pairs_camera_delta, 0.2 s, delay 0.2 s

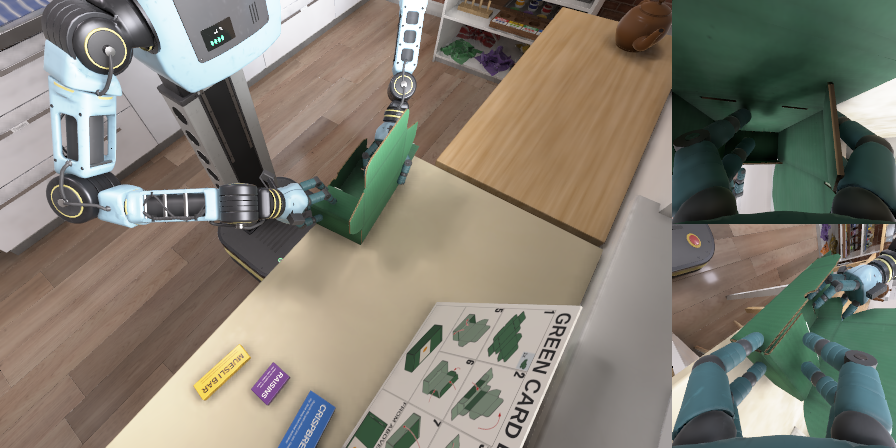R -35 -47 765, 63 -5 77, 57 -65 -51, 40, tips 19 -29 131, 19 27 131, -19 27 131, -19 -29 131. L 125 -126 865, -18 97 18, 96 21 -17, 75, tips 18 50 130, 19 -42 129, -19 -42 131, -19 45 131. Base. Camera 1443, -5 -53 -85

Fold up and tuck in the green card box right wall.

R: position x=+6 y=-2 z=+8 rotation rx=-13.2 ry=-8.1 rz=+7.5 grip=-4 thumb thumb_x=-1 thumb_y=+2 thumb_z=+0 index index_x=+0 index_y=-2 index_z=+0 middle middle_x=+0 middle_y=-2 middle_z=+0 ring ring_x=+0 ring_y=+1 ring_z=+0 | L: position x=-2 y=+5 z=+10 rotation rx=-0.3 ry=+2.1 rz=-0.8 grip=-1 thumb thumb_x=+0 thumb_y=-3 thumb_z=+1 index index_x=+0 index_y=-3 index_z=+2 middle middle_x=+0 middle_y=-1 middle_z=+0 ring ring_x=+0 ring_y=-1 ring_z=+0 | base forward=+0 left=+0 turn_left=+0.0
